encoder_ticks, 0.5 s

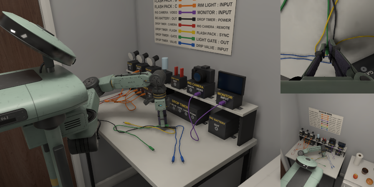R joints -64 103 73 116 -108 -95 -15, 652 17 43, 6 -5 -100, 65 76 0, 9. Torso joints 572. Base. Camera 4 -787 630, 50 78 -37, 83 -56 -6
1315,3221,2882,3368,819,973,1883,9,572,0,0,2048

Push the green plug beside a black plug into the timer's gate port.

1361,3285,2940,3195,822,983,1636,0,573,0,0,2048
